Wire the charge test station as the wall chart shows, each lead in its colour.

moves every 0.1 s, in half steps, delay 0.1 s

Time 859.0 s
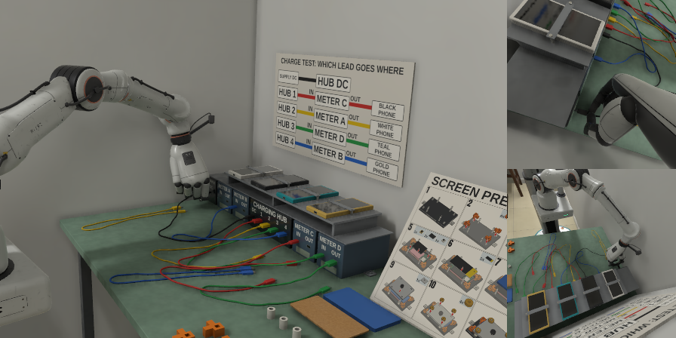C514 R460627655500584554538550422000t524556655i527574657m509564589r485561579l469559572e400533553

Rt501512494i502489494
Rt502514493i503488493
Rt502516491i503485491
R504498501t502518490i502484489
R507496504t500519489i500483489
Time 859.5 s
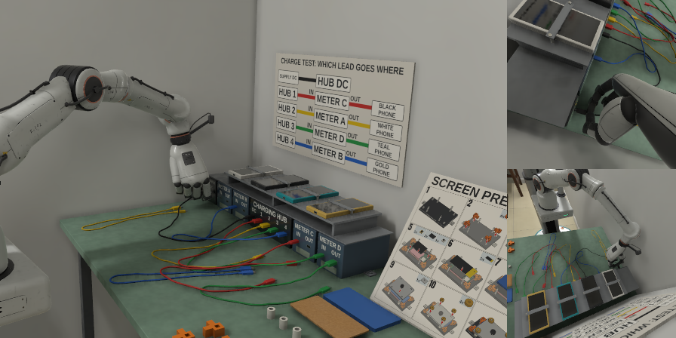C514 R460627655500584554538550422000t526557655i529574657m509564589r485561579l469559572e400533553

R507496502i502482488
R509496502
hold
hold
hold
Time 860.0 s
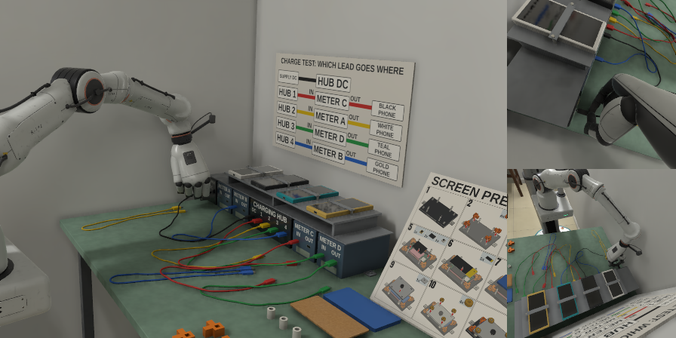C514 R461627656500584554538550422000t524557655i527574657m509564589r485561579l469559572e400534554

R509496504
R512496507
hold
R511496503
hold
hold
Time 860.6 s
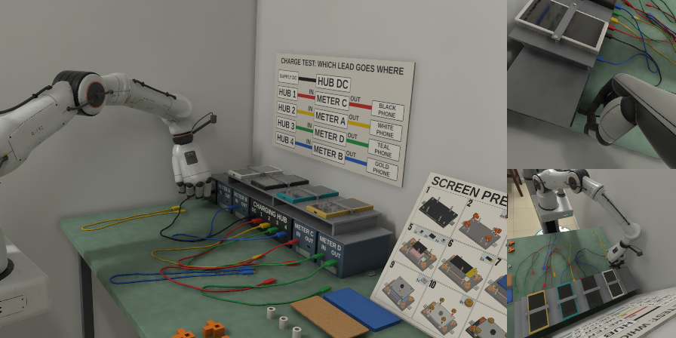C514 R461627657500584554538550422000t524557655i527574657m509564589r485561579l469559572e401536554

R502496499r500500501
R498496499t502512492i502489492m500500503r500499502l501499502
R497496497t501500497i500502497m500498510r500497509l502497508
Rt500492499i499511499m500500510r500499509l501498508
R495500495502504501500t500490500i499512500m500499512r500498506l500498505
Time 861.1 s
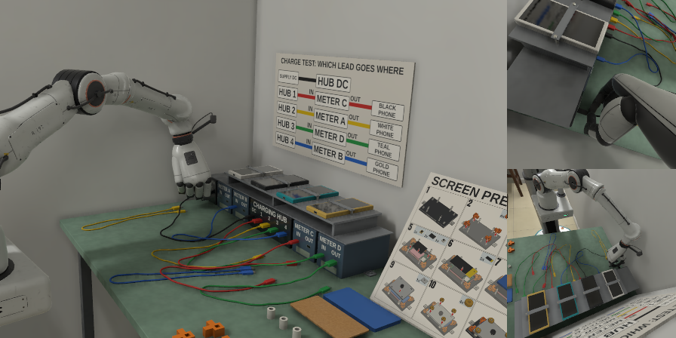C514 R461627657500584554538550422000t524557655i526575656m509563593r486559582l469558575e401535554

R491502496505508503500r500500503l500499502
R493502496503506503500t500497501i499503501r500500503l500500502
Rm499500502r500500503l501500502
Rr500500503l501500502
Rr500499502l501500502
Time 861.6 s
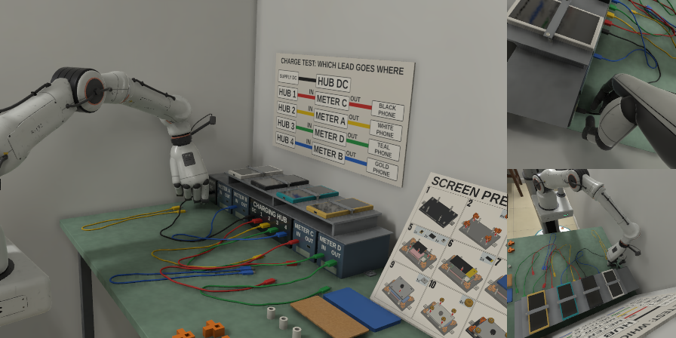C514 R460628656501583556535552422005t524548655i525586657m509562605r486558591l469556582e400534554

R500494494t500502500i500497500r500499502l501499502
R499476473499500498500t500503499i500497499m500500499r500499501
R501458450497500497500t500502500i500498500m500500501l500500501
R511462426490496494500t500503499i500497499m500501500l500501500
R525484412485494492500t501506497i501493497m500500496r500500496l501501497
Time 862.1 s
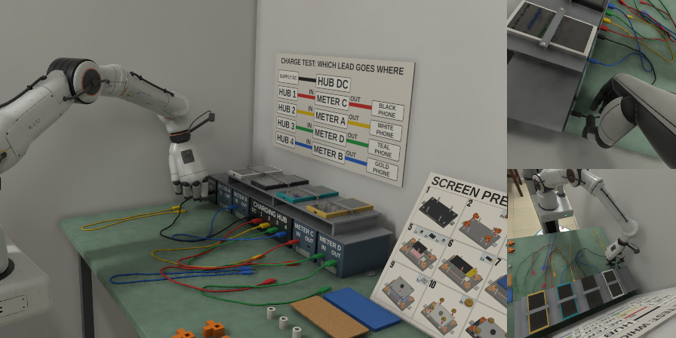C514 R460622649502584555536550421002t524550654i525585657m509561605r486557593l470555584e399523548

R534498405485496492500t500499500i501499500m500500501r500500501l501500500
R534498405487496491500m499500502r500500501
R531498404488496493500
R531496404488498493500m500501501l500500501
R533498403487498491500i499500500
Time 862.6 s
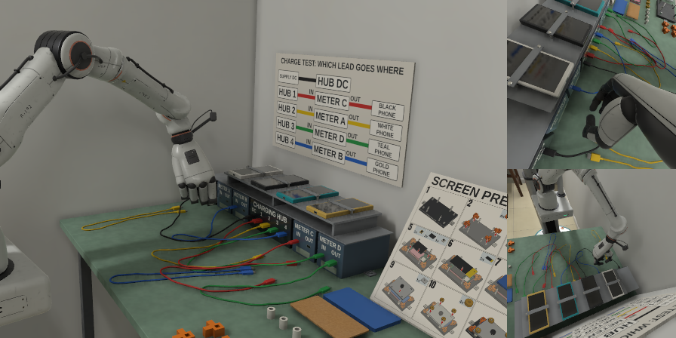C514 R468622626506588546543540419001t524550654i526583657m508561605r486557594l470556584e399512539

R533498403487498491500
R532498406488498493500
R532498406488498493500
R532498406487498491500
R531498404487496491500
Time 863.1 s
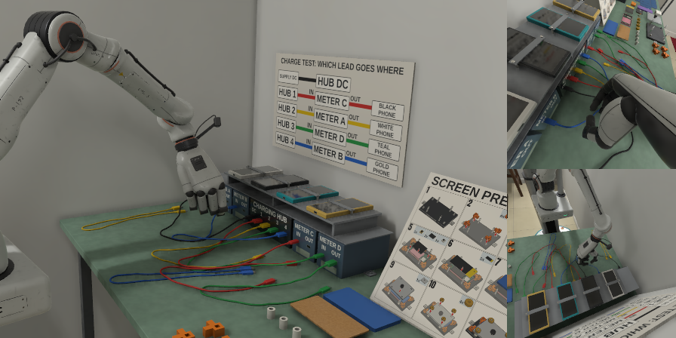C514 R477622600511592538548528417002t524549654i526584657m509562605r486557594l470556585e399503528

R532498406487496491500
R532498406487498491500
R532498406489498491500
R532498406489498491500i501500500
R532498406487498491500m499500500
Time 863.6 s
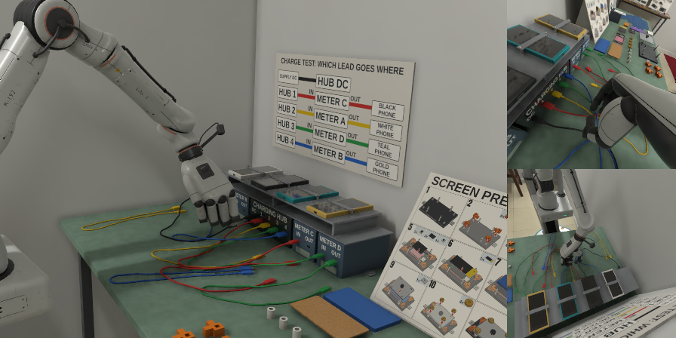C514 R487622574517594529553516417002t524549654i526584657m509562605r486557594l470556585e398497517

R531500410489498491500
R529508417489498491500
R525518426490498493500i499500500m501500500
R519528443492498492500
R513530457494500493500
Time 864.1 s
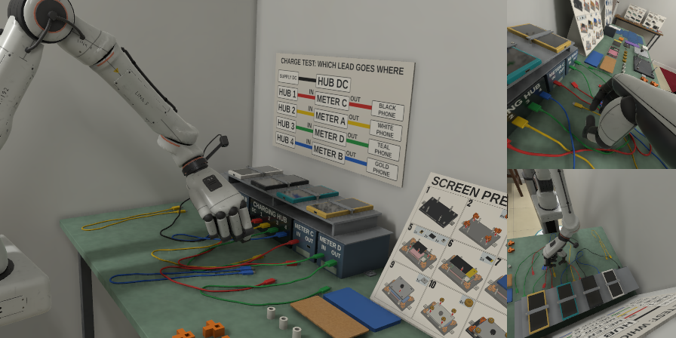C514 R495624551522595521557505418002t524549654i526584657m508562605r486557594l470556585e399495510

R506520476
R502506491497500497500
hold
hold
R507496494505490505500t500497500i499503500
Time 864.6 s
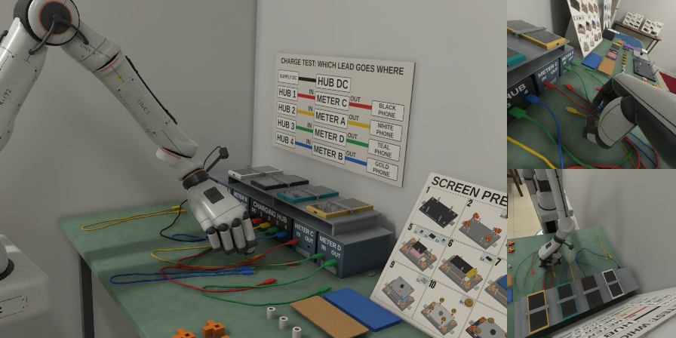C514 R497628545525595518557500418002t524549654i526584657m509562605r486557594l470556585e401496510

R512494490509478510500t500496500i499504500
R515494486511474511500
R513496488511474509500
R508498492508484506500
hold
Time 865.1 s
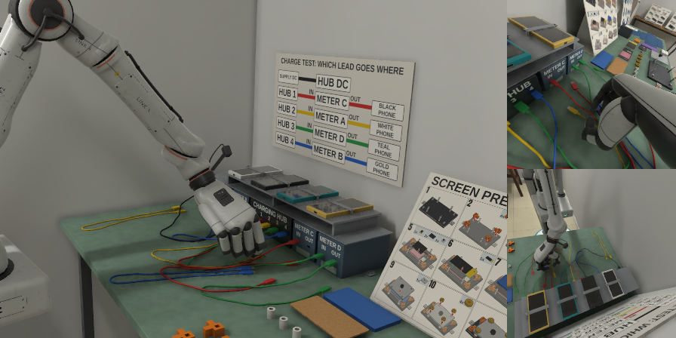C514 R499628543514595529571511430008t524546655i525587657m509562605r486557594l470556585e401493504

hold
hold
R514506515t500501500i500499500
R530514531
R532520533
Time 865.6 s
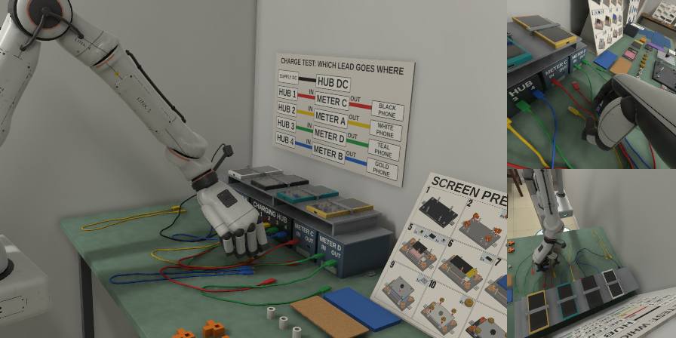C514 R501628544513594531572512432008t524546655i525587657m509562605r486557594l470556585e402494504

R524518525499500498500
R512516513
R504514505501498498500
R494508508502488499500
R488502516500480500500
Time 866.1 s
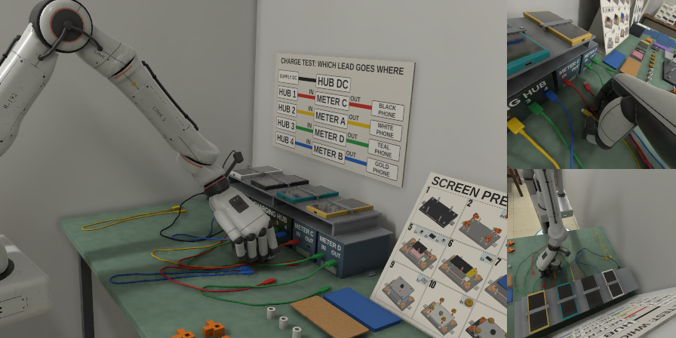C514 R506634551513595530573512432007t524546655i525587657m509562605r486557594l470556585e408499509

R486498518500478500500
R486498516500478500500
R490502509
R495506504502496499500
Ri500500499
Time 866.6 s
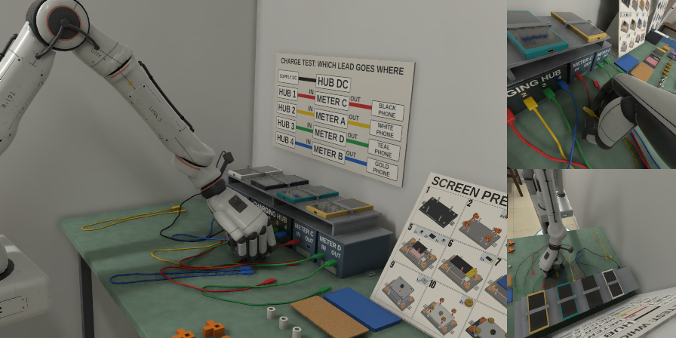C514 R503635555507595532583512446007t524546655i525587657m509562605r486557594l470556585e407498508

hold
hold
R497504497
R497506497t500502500i500499501
R495506497499500502500t500505500i500497501
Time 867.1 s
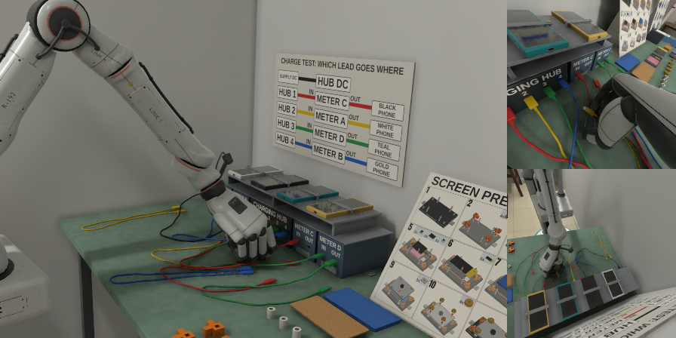C514 R503635555508594532584512446007t524547655i525587655m509562605r486557594l470556585e407498508

hold
Rt500504500i499502501
Rt500503500
R495506497
Rt500503500
Rt500503500
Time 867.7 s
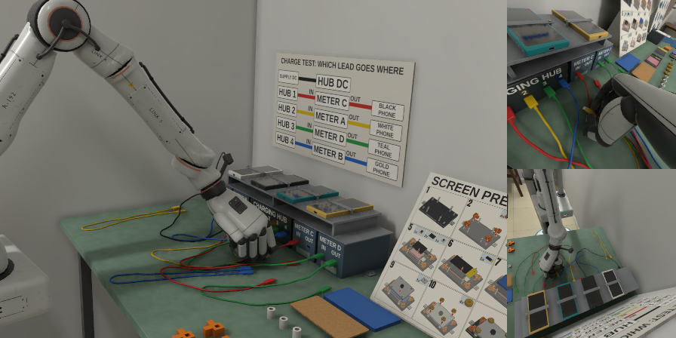C514 R503635555507595532584512446000t524553655i525586655m509562605r486557594l470556585e408498508

Rt500503500
Rt500503500
Rt500503500
Rt500503500
Rt500499500
Rt501504497i501496499m500500498r500500498l500500498
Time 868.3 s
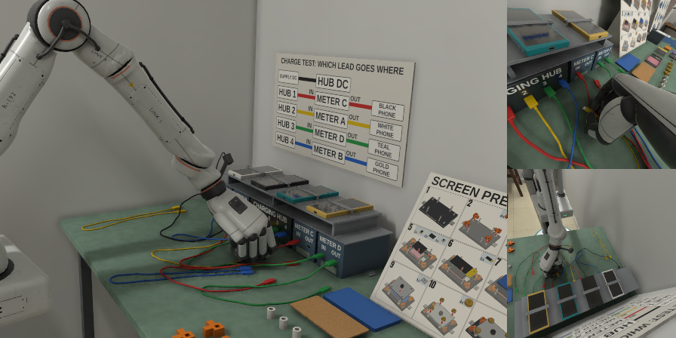C514 R503635555507595532584512446000t525558655i525586655m509562605r486557594l470556585e408498508

Rt502510494i502490497m500499495r500500496l501500496
Rr500500496
R495502497m500500495r500500496l501501496
R495494497t501511494i501490496m500500495r500500496l501501496
R495484495t501512493i501489495r500501496
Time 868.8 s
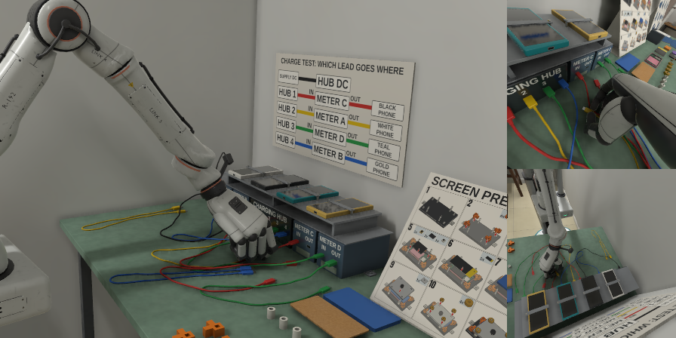C514 R503635555507595532584512446000t525558655i526586655m509561600r486557589l470556580e408498508

R494472493t502513493i502488495m500500496r500501496l500501497
R496466495m500500496r500501496l500501497
R499478496t502514492i502487494m500501496l500501497
Rt502515491i502486493m500501497r500501497
Rt502516491m500501497r499502498l500501498
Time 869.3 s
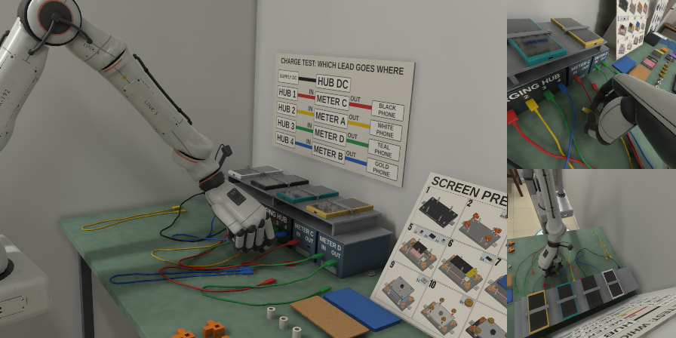C514 R502629554507595532583512446000t524558655i526585656m509562593r486558583l470558575e404495506

hold
R496496501t503517490i503485492m500501498r499502498
R482482511i503484492l500501499
R467466524502502499500t503518490m500501499
R456454535502506499500i502483491r500501499
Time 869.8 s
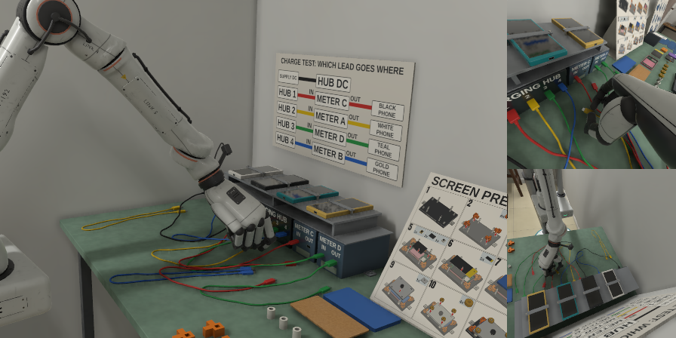C514 R501628555506595532583512446000t524558655i527585656m509563590r485560580l469559573e403495506

R452450543501506502500
R448452550501506504500
R447458556501506504500
R451468563501504502500
R455474571501504502500
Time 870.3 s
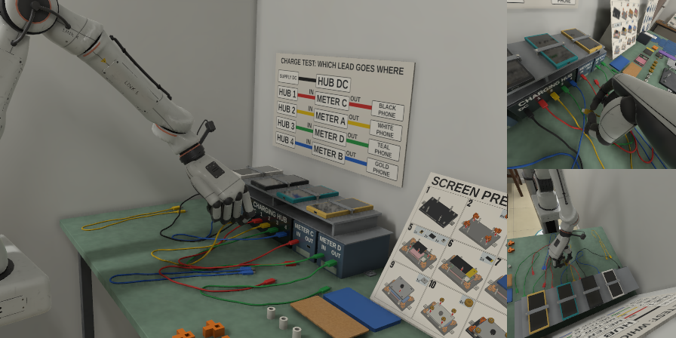C514 R487615569508594532580513441000t523558655i526585656m509564589r486561580l469560572e391490506

R455482577503506503500
R458486578503506503500
R461488577501504502500
R463490577502504501500
R466494578503504503500
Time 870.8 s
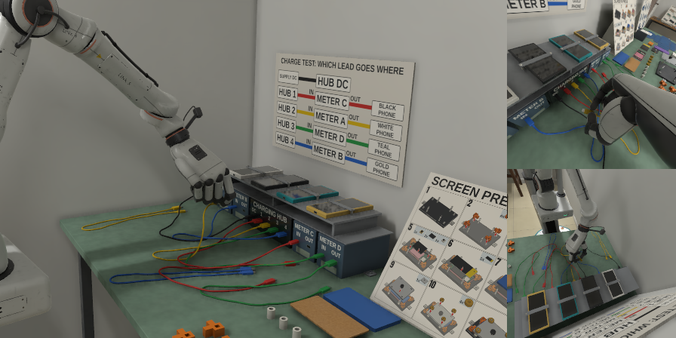C514 R476611588509594532576514437000t523558655i526585656m509564589r486561580l469560572e390492514

R471496581503504503500
R476500584502504501500
R478504583502506501500t505518489
R480504578502506501500
R485504571502504501500
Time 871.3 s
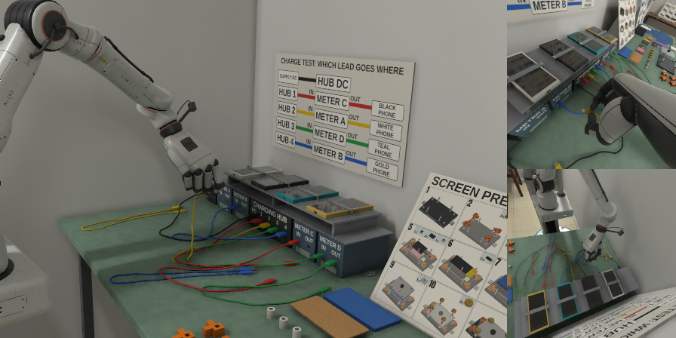C514 R469611611510594533572516433000t523558655i526585656m509564589r486561580l469560572e391500527

R487502558502502501500
R491502542504502501500
R496500522
R498498507
hold
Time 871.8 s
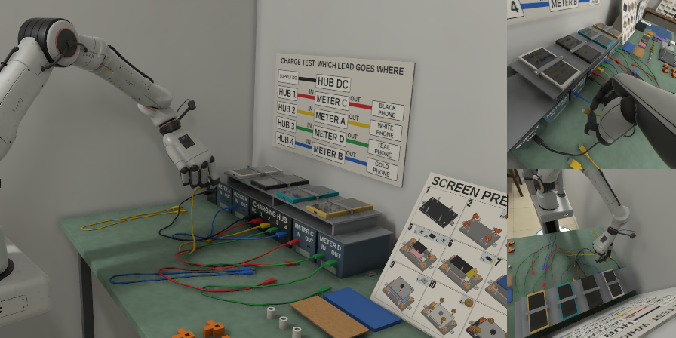C514 R465612626510594534570517431000t523558655i526585656m509564589r486561580l469560572e392507537

hold
hold
hold
R498522494498492499500
R493548491497482497500
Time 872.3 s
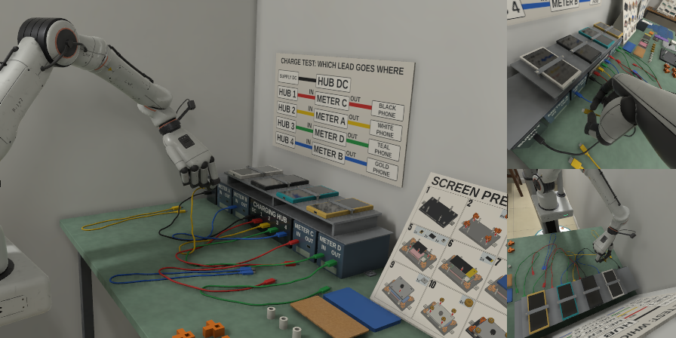C514 R465612626510593534571518432000t523558655i526585656m509564589r486561580l469560572e392507536

R491566490497478497500
R489566491496476495500
R491562490497482497500
R493552491499488496500
R498538494499494498500
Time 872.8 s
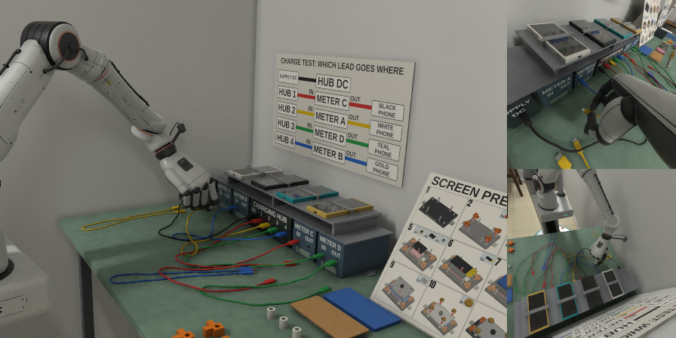C514 R463630624507594532583513445000t524558655i526585656m509564589r486561580l469560572e392509538

R499526496t504514492i502488494
R499512498t501505497i500496498
Rt500499500i500501500
Rt499498500
Rt500497500i500502500
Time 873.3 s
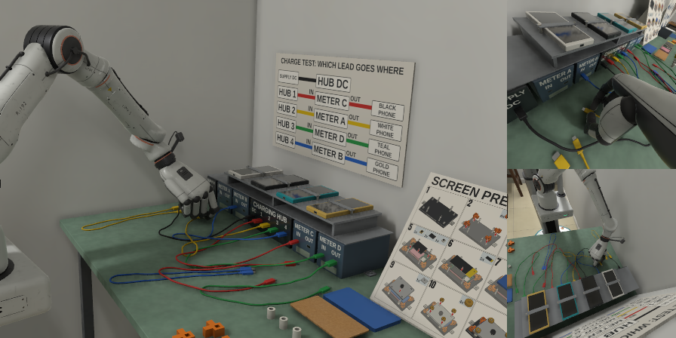C514 R463635624507594532584512447000t524557655i526586656m509564589r486561580l469560572e393511540

Rt500494500i500503500m500499503r500499502l500499502
Rt500493500i499501501m500499508r500496505l501497504
Ri499499501m500499508r500497509l501497508
Ri499497500m500500509l501499504
Rm500500508r500500504l500500502
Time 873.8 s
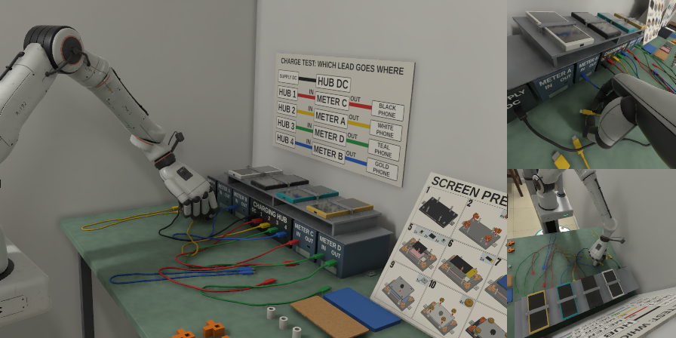C514 R463635624507594532584512447004t524549655i525587657m509562597r486557587l469556579e393511540

Rt500499500m500500503r500500503l500500502
Rm500500503r500500503
Rm500500503r500500503l501500502
R501498496500498500500r500500503l501500502
R501498496500486500500l501500502
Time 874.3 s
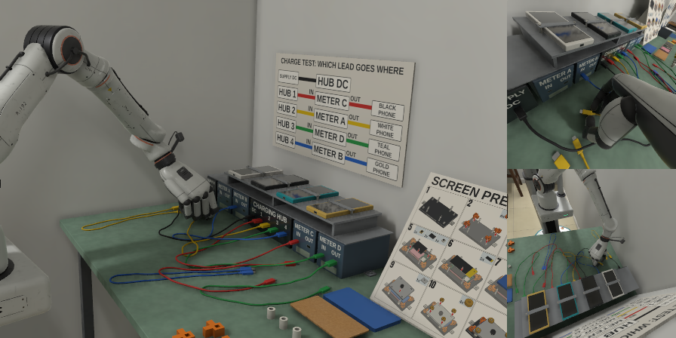C514 R463635624506594532584512447004t524548655i525586656m509562604r486557592l469557581e393511540

R503498495500472500500l500500502
R505498495500466500500l500499502
R505496496502466499500
R503498497502466499500l501499501
R503498497500468500500
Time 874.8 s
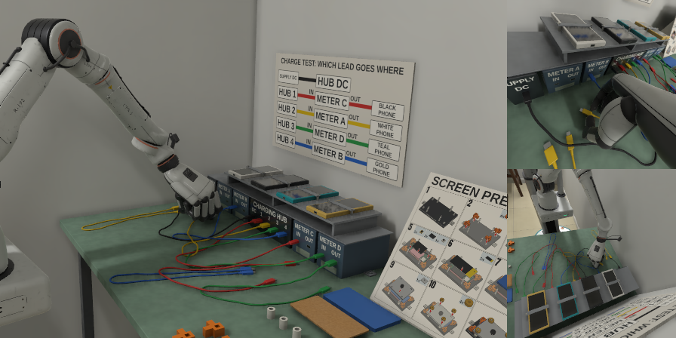C514 R463635623497594533596512475004t524548655i525585656m509562605r486557594l469555584e394507535

R503498495501482502500
Ri500500501
hold
hold
Rt500505500i500495500
hold
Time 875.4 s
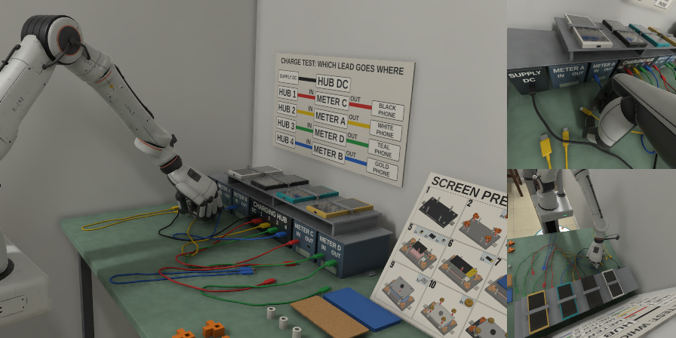C514 R464635623494594533598513482004t524548655i525585657m509562605r486557594l470555585e395506533

Ri501495500
R499498498t500504500i501494500
Rt501502498i501496498
Rt501504497i501495497m500500498r500500498l500500498
R499494498t501505497i501495497m500500497r500500497l500501497
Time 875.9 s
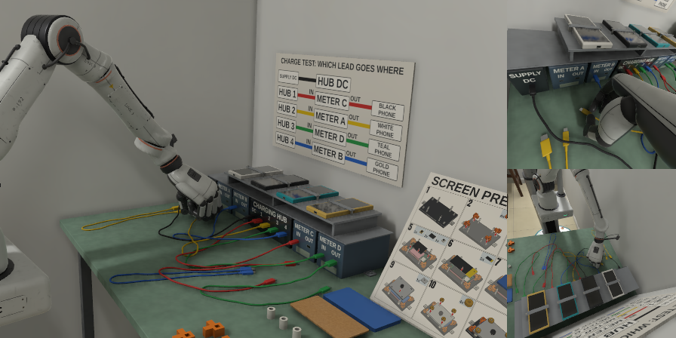C514 R464635623494594533598513483000t524552655i526579657m509562605r486557594l470555585e395506533

R499482496i501495498m500500496r500500496
R498472494t501507498i501494498m500500496r500501497l501501497
R498468492
R500474494t501508497i501493497m500500497r500501497
R501484496
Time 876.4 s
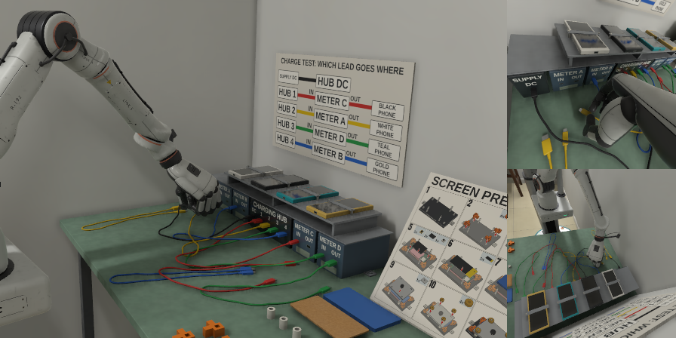C514 R463630622494594533598513483000t524552656i526579658m509562600r486558589l470557580e394504531

Rt501509495i501492495l500500498
hold
Rt501510495i501491495m500500498r500500498
R502490508500504500500
R508476527500512500500t501511494i502490494r500501498l500501499
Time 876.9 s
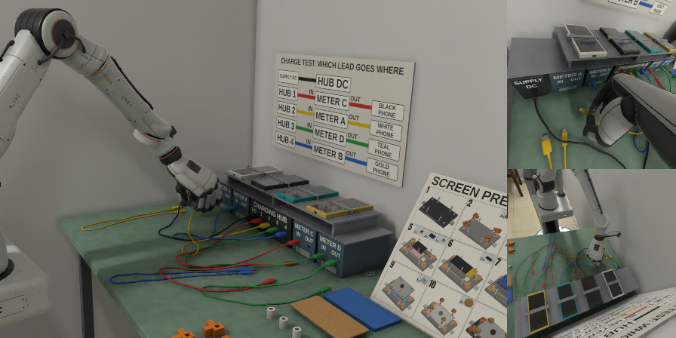C514 R463629622494594532598513483000t524552656i526579657m509562598r486558587l470557578e394503530

R507474533502522499500
R503484526502530501500t502512494i503488494m500500498l501501499
R502494516502534501500
R501496512502536501500t502514493i502487493r499500498l501500499
R502498514502536501500
